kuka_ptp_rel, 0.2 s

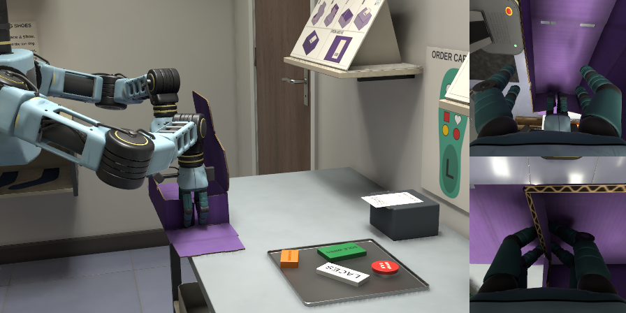R joints 64 33 -77 98 -112 91 152, 472 -104 820, 1 0 -100, -2 100 0, 0, tips 18 -7 131, 19 7 130, -19 8 131, -19 -6 130. L joints 71 29 -72 106 -102 95 77, 439 39 908, 0 -14 -99, 100 6 -1, 96, tips 19 56 131, 19 -56 131, -19 -56 131, -19 56 131. Torso joints 658. Base. Camera 240 -1521 1326, 22 94 -24, 97 -24 -3

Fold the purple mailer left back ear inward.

R: PTP_REL {A1 -0.13, A2 -0.10, A3 -0.06, A4 -0.37, A5 -0.08, A6 -0.21, A7 -0.23}
L: PTP_REL {A1 2.83, A2 -1.16, A3 2.84, A4 -0.08, A5 0.55, A6 -0.15, A7 0.94}
L: GRIP(96.1)
L: SET_middle({middle_x 0.0, middle_y -2.2, middle_z -0.5})
